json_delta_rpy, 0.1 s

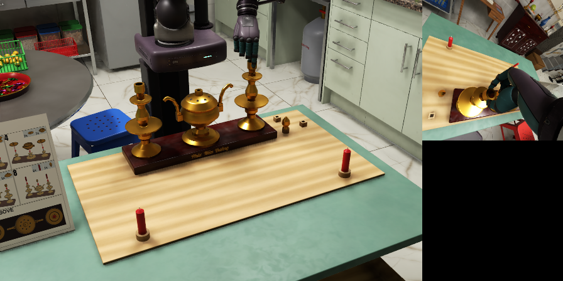R 414 131 261, 0 0 -100, 90 -44 0, 13, tips 10 26 125, 20 63 125, 6 45 69, -10 42 62, -21 40 56. Base. Camera 1680 -517 809, -80 32 -50, 38 92 -3

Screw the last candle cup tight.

{"arm": {"grip": 0.00, "thumb": {"thumb_x": -1.7, "thumb_y": -8.8, "thumb_z": 2.5}, "index": {"index_x": -2.1, "index_y": 8.6, "index_z": 2.5}}}
